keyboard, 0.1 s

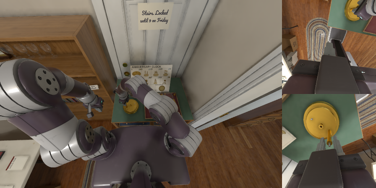R -155 788 400, 0 100 1, -31 1 -95, 29. L -277 577 248, 0 100 1, 100 0 4, 0. Base. Camera 901, -1 84 54, 100 1 0

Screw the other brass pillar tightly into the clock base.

R> d8 r17 w4 q2
